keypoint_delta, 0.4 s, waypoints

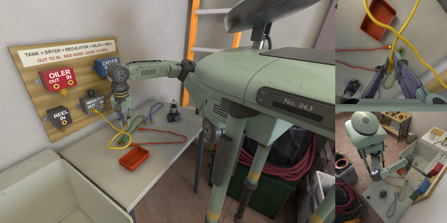R -207 426 660, -3 100 8, -100 -3 -1, 14. Base. Camera 577, -1 49 87, 100 1 0

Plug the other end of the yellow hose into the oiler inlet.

R457400487449499476482494459 B500500500
